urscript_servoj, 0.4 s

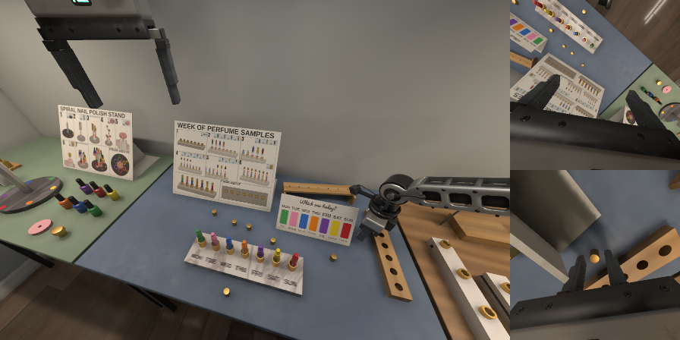R joints 88 75 -123 101 -98 55 -9, 359 -412 29, 0 0 -100, 61 -79 0, 32. L joints 128 29 -96 83 -58 106 -124, 431 130 462, 0 0 -100, 0 100 0, 110. Torso joints 445. Base. Camera 124 -14 547, 76 -12 -64, -16 -99 0
servoj([1.5328, 1.3115, -2.1546, 1.7543, -1.7110, 0.9614, -0.1647]) # right
rq_move(181) # right
servoj([2.2269, 0.5060, -1.6773, 1.4432, -1.0208, 1.8505, -2.1560]) # left
rq_move(0) # left
set_torso([0.445])
set_base([0.000, 0.000, 0.0000])

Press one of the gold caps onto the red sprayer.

servoj([1.5009, 1.2885, -2.1593, 1.7297, -1.7158, 0.9246, -0.1593]) # right
set_base([0.000, 0.000, 0.0003])
